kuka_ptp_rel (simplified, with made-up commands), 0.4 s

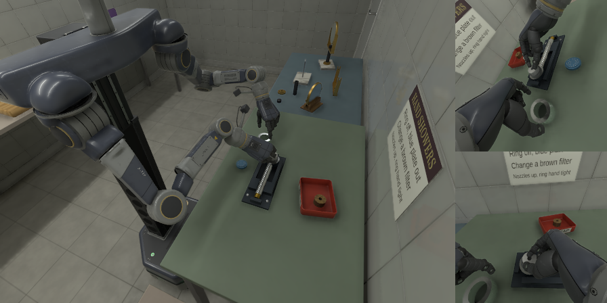R joints 0 42 -77 90 -3 -70 114, 471 168 80, 19 61 -77, 96 -28 1, 4, tips 15 32 125, 16 58 126, 6 44 74, -10 40 66, -21 39 60. L joints 90 48 -84 106 71 -75 -36, 416 289 74, 0 0 -100, -73 69 0, 51, tips 15 -2 124, 15 -92 126, 7 -44 74, -10 -41 66, -22 -39 59. Torso joints 623. Base. Camera 602 -474 702, -32 65 -69, 92 38 -6

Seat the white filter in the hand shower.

R: PTP_REL {A1 0.05, A2 -1.46, A3 -0.52, A4 -2.25, A5 -1.65, A6 2.55, A7 0.74}
R: GRIP(0.0)
R: SET_thumb({thumb_x 0.1, thumb_y 3.6, thumb_z 0.3})
R: SET_index({index_x -0.1, index_y 1.0, index_z -0.1})
R: SET_middle({middle_x 0.2, middle_y -0.1, middle_z 0.5})
R: SET_ring({ring_x 0.0, ring_y 1.0, ring_z -0.2})
R: SET_little({little_x 0.6, little_y -0.3, little_z 0.5})
L: PTP_REL {A1 -0.10, A2 0.02, A3 0.04, A4 -0.12, A5 0.02, A6 0.02, A7 -0.01}
L: GRIP(51.3)
